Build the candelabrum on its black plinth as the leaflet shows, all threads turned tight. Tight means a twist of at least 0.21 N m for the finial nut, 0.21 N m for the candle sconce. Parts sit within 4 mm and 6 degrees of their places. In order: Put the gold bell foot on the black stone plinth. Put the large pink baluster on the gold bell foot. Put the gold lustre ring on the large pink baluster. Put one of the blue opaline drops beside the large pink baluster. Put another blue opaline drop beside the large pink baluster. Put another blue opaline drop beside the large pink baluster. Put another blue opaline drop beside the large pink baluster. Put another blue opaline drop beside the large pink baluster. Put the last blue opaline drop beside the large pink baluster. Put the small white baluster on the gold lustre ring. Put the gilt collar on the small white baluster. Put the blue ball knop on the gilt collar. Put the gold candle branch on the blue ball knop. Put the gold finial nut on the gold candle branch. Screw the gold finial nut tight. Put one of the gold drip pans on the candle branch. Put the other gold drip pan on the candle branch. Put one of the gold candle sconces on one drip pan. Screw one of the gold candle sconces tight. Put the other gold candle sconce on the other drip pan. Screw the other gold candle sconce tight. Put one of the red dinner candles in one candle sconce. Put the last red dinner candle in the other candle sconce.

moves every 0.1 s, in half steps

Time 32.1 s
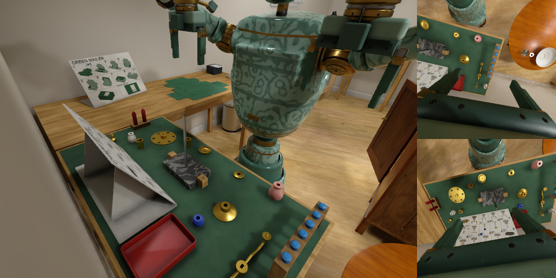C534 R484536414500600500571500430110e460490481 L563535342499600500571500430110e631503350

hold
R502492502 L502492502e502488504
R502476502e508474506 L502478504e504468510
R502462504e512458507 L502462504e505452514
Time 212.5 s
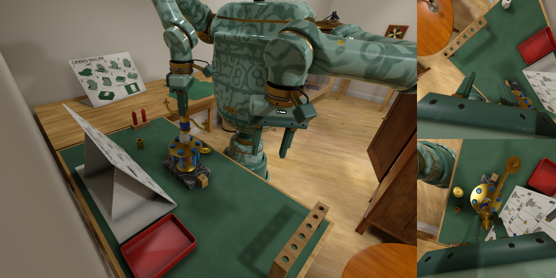C534 R481574399499600501485500401027e457477452 L536570340499600500401499510050e609522340

hold
R502500500500478500510
R502502500500452500500
R502502502500426500500
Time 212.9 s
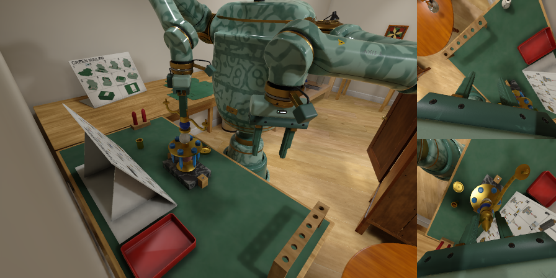C534 R481574399498600500511501401037e455479453 L536570340499600500401499510050e609522340

R500498502500404500500
R500498500502396500500
R500500500502394500500
R500500500500394500500
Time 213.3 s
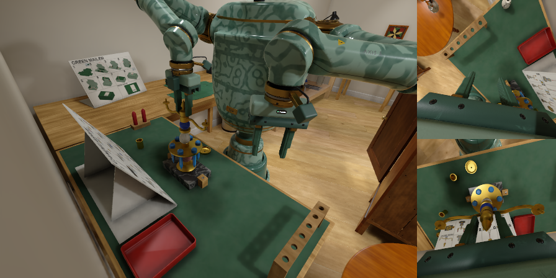C534 R481574399499600501579502439037e447488454 L536570340499600500401499510050e609522340

R500498502500396500500
R500498502500394500500
R500500500500394500500
R500500500500394500500
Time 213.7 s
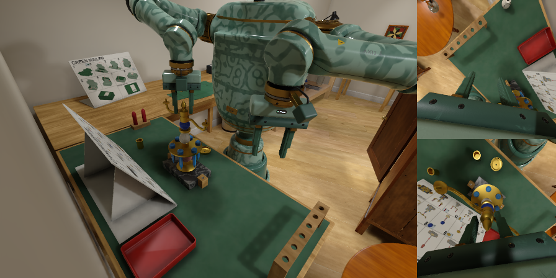C534 R481574399499600500599501517037e442498455 L536570340499600500401499510050e609522340

R500500502500394500500
R500498502500394500500
R502498500500394500500
R500500500500394500500
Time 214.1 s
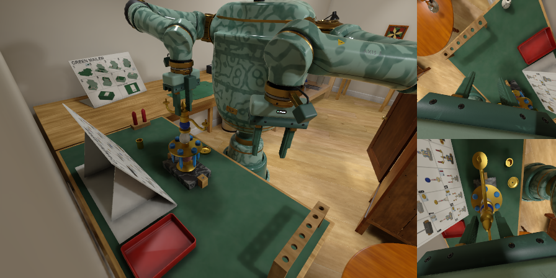C534 R481574399499600501555500584037e439507456 L536570340499600500401499510050e609522340

R500500500500394500500
R500500502500396502500
R500500502500394502500
R500498500500396500500
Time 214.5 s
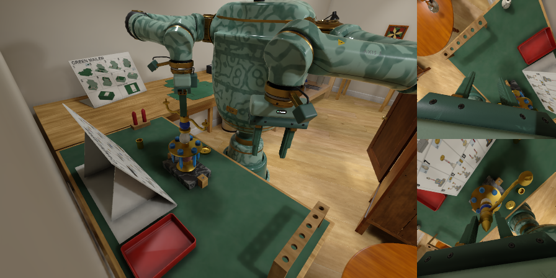C534 R481574399499600501476499597037e438515456 L536570340499600500401499510050e609522340

R500498500500400500500
R500500502500420500500
R502500502500444500463
R500500500500486500500
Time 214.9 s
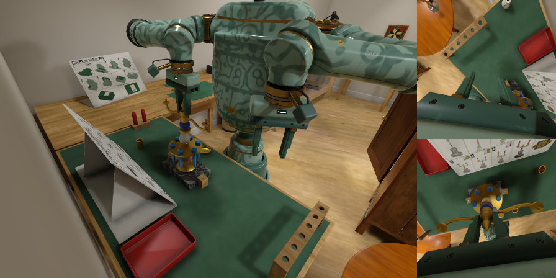C534 R481574399499600501430498572027e438521455 L536570340499600500401499510050e609522340

R498498502500526500500
R498498502498566500500
R498498502500594500500
R498498502500606500500
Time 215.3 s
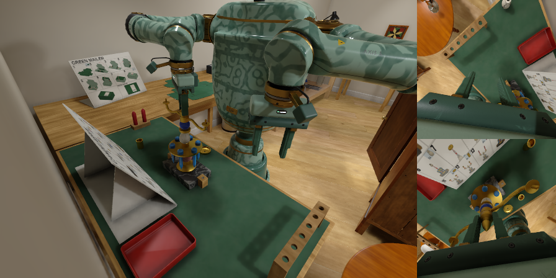C534 R481574399499600500477500597027e437517456 L536570340499600500401499510050e609522340

R498498502500610502500e504464498
R498500502502610502500
R498500502502610500500
R498500500500610500500
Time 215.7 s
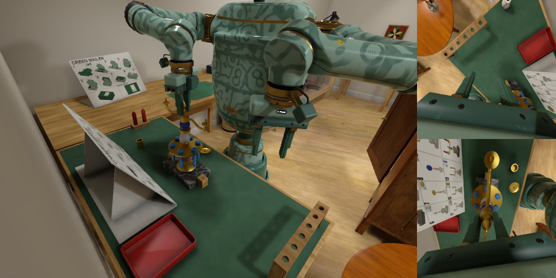C534 R481574399499600500556500583027e438509456 L536570340499600500401499510050e609522339

R498500500500608500500
R498500500502608500500
R498500500502608502500
R498500500500610502500
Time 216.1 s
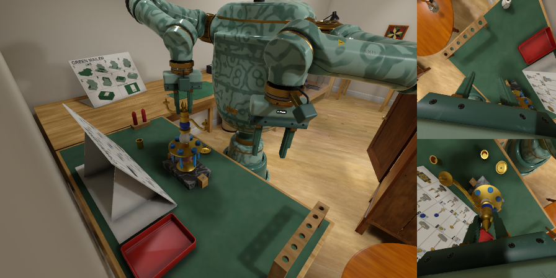C534 R481574399499600501599501515027e441499455 L536570340499600500401499510050e609522339

R498500500500606500500
R498500500500586500500
R498500500500562502500
R498500500500546502500
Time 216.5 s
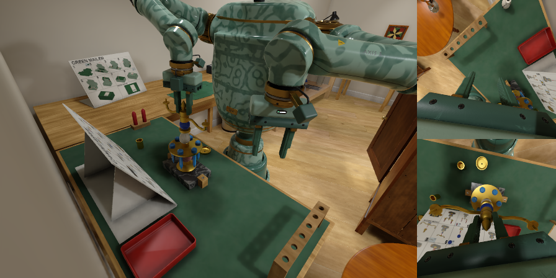C534 R481574399499600501591501458027e444492454 L536570340499600500401499510050e609522339

R498500500500538500500
R498500500500536500500
R498500500500534502500
R498500500500526502500
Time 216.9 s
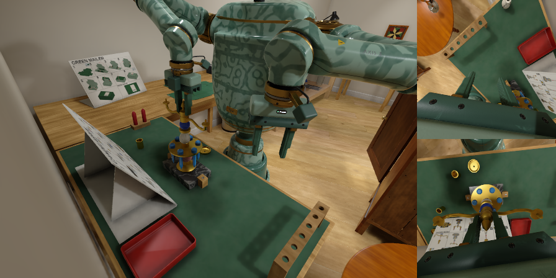C534 R481574399499600501578502437027e446489454 L536570340499600500401499510050e609522339

R498500502498518500500
R498500502498514500500
R498500502500512500500
R498500502500512500500
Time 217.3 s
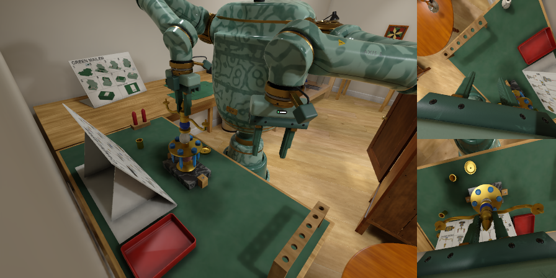C534 R481574399499600500571501430027e447488454 L536570340499600500401499510050e609522339

R498500502500512500500
R498500502500512502500
R498500502500512502500
R498500502502514500500
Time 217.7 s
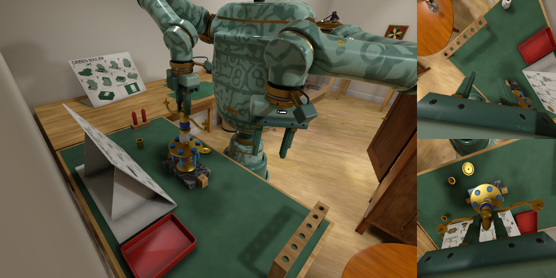C534 R481574399499600500565501424027e448487454 L536570340499600500401499510050e609522339

R498500502502514500500
R498500502500512500500
R498500502500512502500
R498500502500512502500
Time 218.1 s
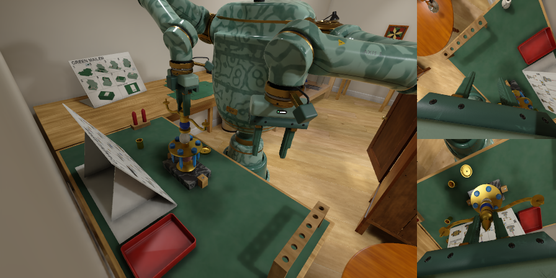C534 R481574399499600501558501419027e448486454 L536570340499600500401499510050e609522339

R498500502500512500500
R500500502500498500500
hold
hold
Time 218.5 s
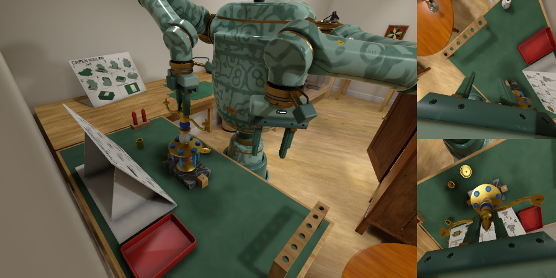C534 R481574399499600500558501418027e449486454 L536570340499600500401499510050e609522339

hold
hold
R500500502500510500500
R500500502500520500500
R500500500500520500500
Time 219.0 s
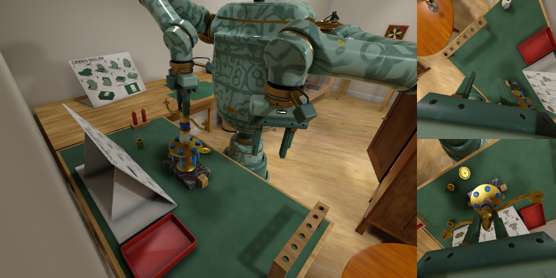C534 R481574399499600500551501414028e449485454 L536570340499600500401499510050e609522339

R500500500500518500521
R500500500500512500500
hold
R500498502
R500498502
